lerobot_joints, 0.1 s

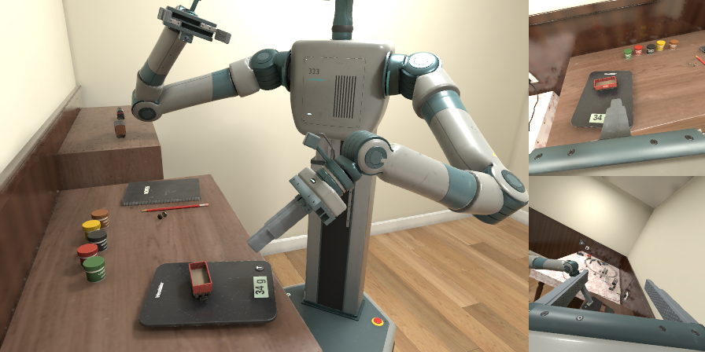R joints 51 59 0 142 -99 62 11, 499 -217 450, 72 69 -7, 68 -66 32, 128. L joints 54 31 -49 102 -121 62 3, 731 47 78, 50 -61 -62, -77 -64 0, 0. Torso joints 760. Camera 1275 323 436, -85 -40 -35, -43 90 0
{"right_j1.pos": 50.8, "right_j2.pos": 59.1, "right_j3.pos": -0.2, "right_j4.pos": 142.3, "right_j5.pos": -99.3, "right_j6.pos": 61.9, "right_j7.pos": 11.0, "right_grip.pos": 100, "left_j1.pos": 53.8, "left_j2.pos": 31.3, "left_j3.pos": -48.8, "left_j4.pos": 102.2, "left_j5.pos": -120.9, "left_j6.pos": 61.5, "left_j7.pos": 3.3, "left_grip.pos": 0, "t1.pos": 760.4}

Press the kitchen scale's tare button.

{"right_j1.pos": 50.8, "right_j2.pos": 59.1, "right_j3.pos": -0.3, "right_j4.pos": 142.3, "right_j5.pos": -99.4, "right_j6.pos": 61.9, "right_j7.pos": 11.0, "right_grip.pos": 100, "left_j1.pos": 50.6, "left_j2.pos": 32.4, "left_j3.pos": -49.1, "left_j4.pos": 102.7, "left_j5.pos": -121.3, "left_j6.pos": 58.9, "left_j7.pos": 1.8, "left_grip.pos": 0, "t1.pos": 760.4}
